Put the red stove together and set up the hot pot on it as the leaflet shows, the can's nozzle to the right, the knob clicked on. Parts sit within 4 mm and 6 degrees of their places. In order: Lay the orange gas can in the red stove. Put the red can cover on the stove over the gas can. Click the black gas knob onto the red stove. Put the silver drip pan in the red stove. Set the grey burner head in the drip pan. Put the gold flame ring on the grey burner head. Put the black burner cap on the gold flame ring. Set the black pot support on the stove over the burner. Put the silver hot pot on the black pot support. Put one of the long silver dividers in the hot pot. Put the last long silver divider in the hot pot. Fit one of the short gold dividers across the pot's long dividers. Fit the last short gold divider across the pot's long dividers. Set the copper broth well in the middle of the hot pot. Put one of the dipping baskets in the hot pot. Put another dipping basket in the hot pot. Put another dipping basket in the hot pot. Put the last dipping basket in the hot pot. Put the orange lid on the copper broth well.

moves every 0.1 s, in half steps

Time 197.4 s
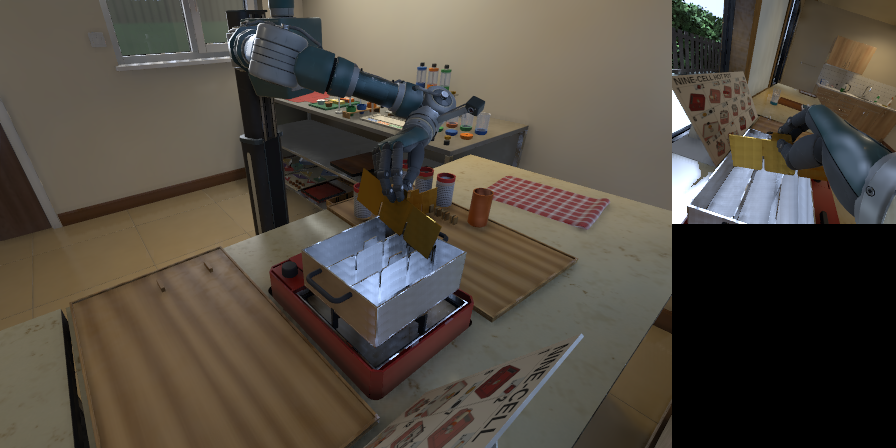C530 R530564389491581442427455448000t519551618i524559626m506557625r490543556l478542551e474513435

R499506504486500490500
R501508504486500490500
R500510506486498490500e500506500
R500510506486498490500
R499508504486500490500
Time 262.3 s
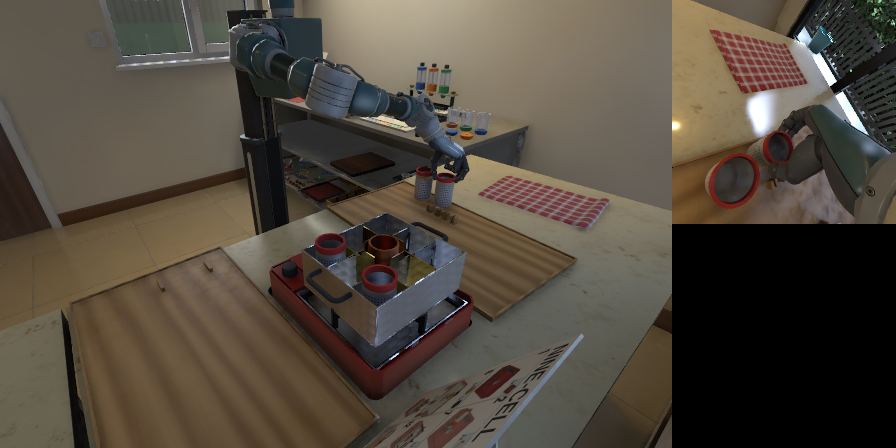C530 R585602499500600500598500479046t515514624i524576625m506575625r490540559l479539554e499532452

R499486502
R498472499r500501498l500501498
R494464484500502500500
R487460463500504500500e480470476
R480458438500508500500r499501499l500501499e466464466
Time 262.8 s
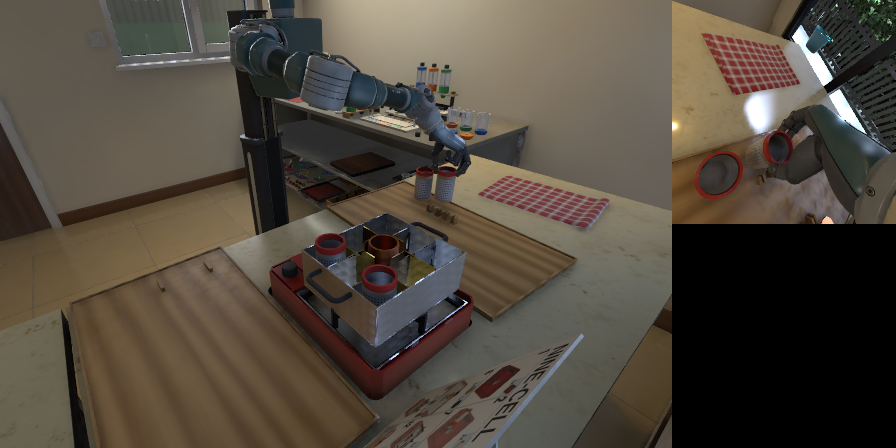C530 R584594493500600500597500477046t515514624i524576625m506575625r491541557l479540552e496527449

R473456418500510500500
R471456409500512500500
R469458408499512502500r500502499l500501500
R469460408499512502500e441472465
R472460407500512500500e444472470
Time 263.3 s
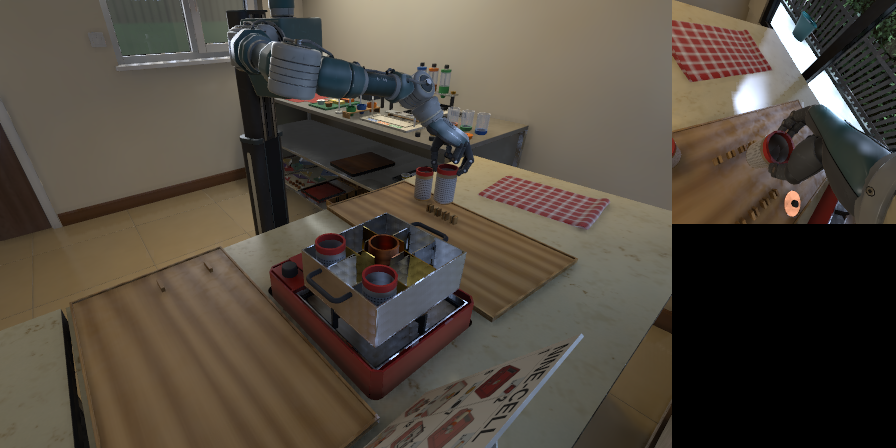C530 R576583468500600500594500467046t515514624i524576625m506575625r490543556l478542551e481520438

R472458407500512500500e445478474
R469460408499512502500e444478476
R469460408498512501500e448478479
R469460408498512499500e449486484
R472456407500512500500
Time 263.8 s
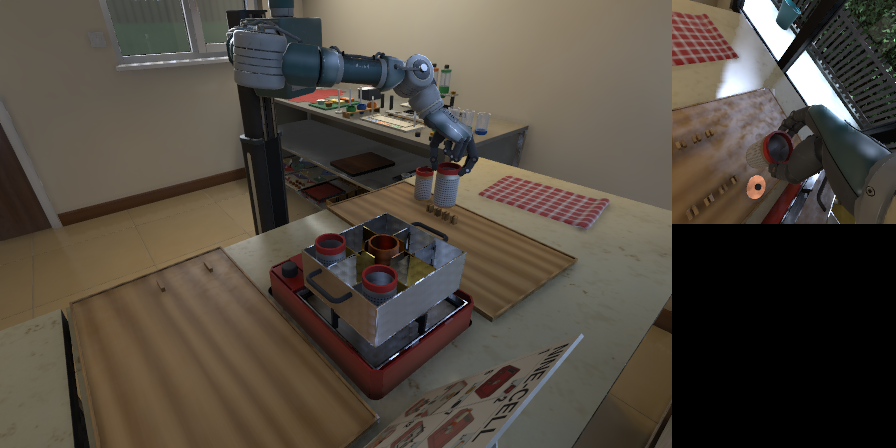C530 R569574445500600500590500457046t515514624i524576625m506575625r490543556l478542551e467514432

R470462407500512500500
R470460407498512499500e463486492
R469460408498512499500e464480494
R471458409499512502500
R471458409499512502500
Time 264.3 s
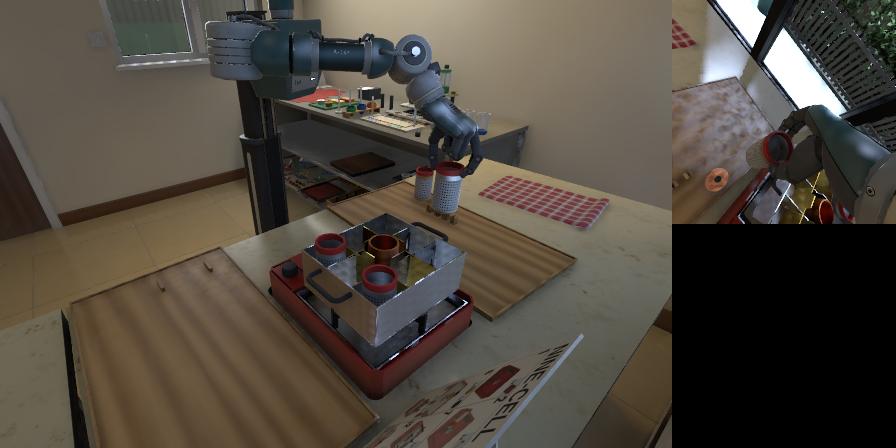C530 R560562417500600500585500447046t515514624i524576625m506575625r490543556l478542551e456510430

R469460408500512500500
R469462408498512499500
R468464406498514499500
R468470406500514500500e498494499
R468482406500512500500e506494500
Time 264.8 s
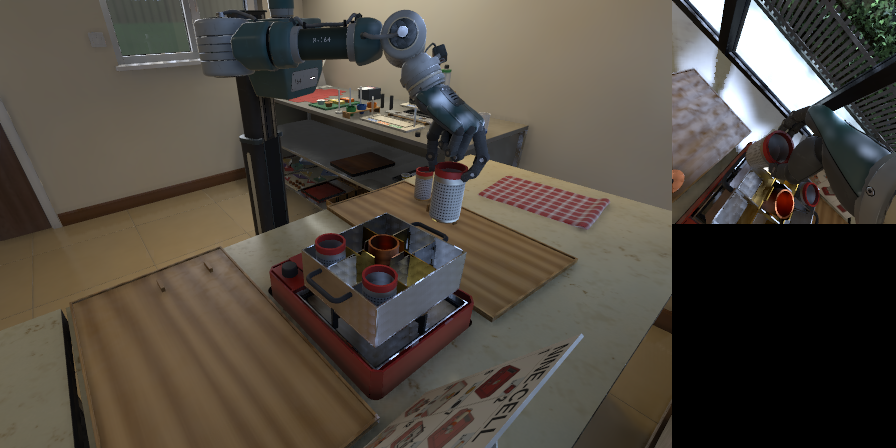C530 R552553391500600501578500437046t515514624i524576625m506575625r490543556l478542551e452508429

R471494411498512499500
R478514436498508501500
R488528468498504501500
R496522491498502499500
hold
